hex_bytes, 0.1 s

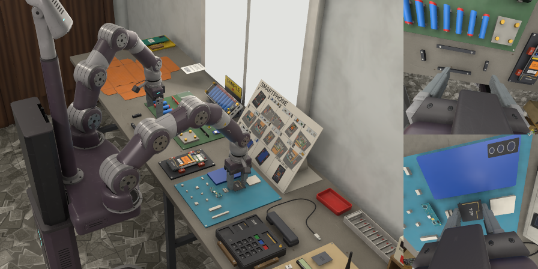R 142 1337 1568, 0 100 0, 88 0 48, 51. L -200 1220 1922, 0 100 0, 46 0 -89, 94. Base. Camera 1354, 0 58 82, 100 0 0

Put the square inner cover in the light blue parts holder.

8028027F38008008004D3800800800800800800000800800800
